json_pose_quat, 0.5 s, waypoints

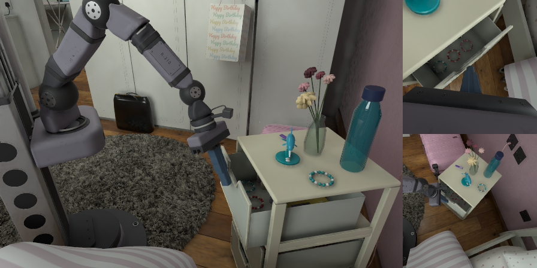R 446 -345 491, 19 -38 -90, -90 -45 0, 0. Camera 125 -874 983, 37 80 -48, 90 -43 -2
{"arm": {"position": [0.446, -0.345, 0.491], "rotation": [0.117, 0.830, -0.514, 0.184], "gripper": 0.000}}

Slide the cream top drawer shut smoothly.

{"arm": {"position": [0.487, -0.356, 0.492], "rotation": [0.121, 0.827, -0.510, 0.202]}}
